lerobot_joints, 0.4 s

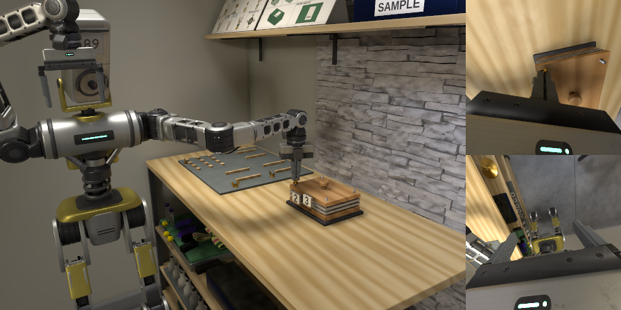R joints 157 13 -115 75 -27 105 -125, 337 -52 452, 0 0 -100, 0 -100 0, 110. L joints 88 18 86 77 -87 -94 60, 320 624 107, 0 0 -100, 42 91 0, 3. Torso joints 408. Base. Camera 1311 -124 571, -85 43 -29, 46 89 -4
{"right_j1.pos": 157.1, "right_j2.pos": 12.9, "right_j3.pos": -115.2, "right_j4.pos": 74.7, "right_j5.pos": -27.1, "right_j6.pos": 104.8, "right_j7.pos": -125.0, "right_grip.pos": 100, "left_j1.pos": 88.2, "left_j2.pos": 18.5, "left_j3.pos": 85.7, "left_j4.pos": 77.0, "left_j5.pos": -87.0, "left_j6.pos": -94.3, "left_j7.pos": 59.6, "left_grip.pos": 2, "t1.pos": 408.1, "forward.pos": 0.0, "left.pos": 0.0, "turn_left.pos": 0.0}

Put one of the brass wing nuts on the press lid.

{"right_j1.pos": 157.1, "right_j2.pos": 12.7, "right_j3.pos": -115.2, "right_j4.pos": 74.0, "right_j5.pos": -27.0, "right_j6.pos": 105.3, "right_j7.pos": -125.2, "right_grip.pos": 100, "left_j1.pos": 88.7, "left_j2.pos": 18.2, "left_j3.pos": 86.3, "left_j4.pos": 77.1, "left_j5.pos": -88.0, "left_j6.pos": -93.4, "left_j7.pos": 48.3, "left_grip.pos": 0, "t1.pos": 405.2, "forward.pos": 0.0, "left.pos": 0.0, "turn_left.pos": 0.0}
